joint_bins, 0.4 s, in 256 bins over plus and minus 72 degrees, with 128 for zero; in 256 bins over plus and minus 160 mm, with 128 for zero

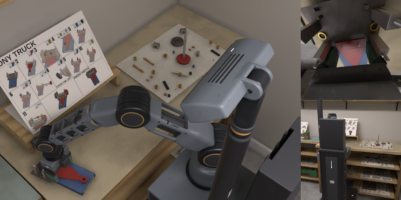R joints -39 48 80 1 53 23, 477 340 35, -3 -1 -100, 26 -96 0, 77. Torso joints 505. Base. Camera -204 616 1186, 43 -49 -76, -75 -66 0

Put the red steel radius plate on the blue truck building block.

128 126 128 128 130 128 208 128 128 128 128
